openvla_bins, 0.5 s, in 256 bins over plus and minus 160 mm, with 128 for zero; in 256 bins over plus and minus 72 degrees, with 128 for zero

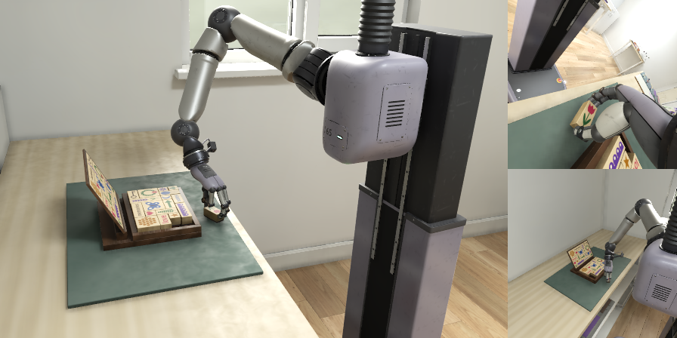R -98 99 1217, -3 93 37, 69 28 -66, 47, tips 12 10 104, 20 70 105, 5 71 105, -9 34 52. Base. Camera 580, 3 -93 -37

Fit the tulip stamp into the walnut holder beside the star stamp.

122 102 108 127 153 137 103 128 128 128 128 128 128 128 128 128 128 128 126 128 128 128
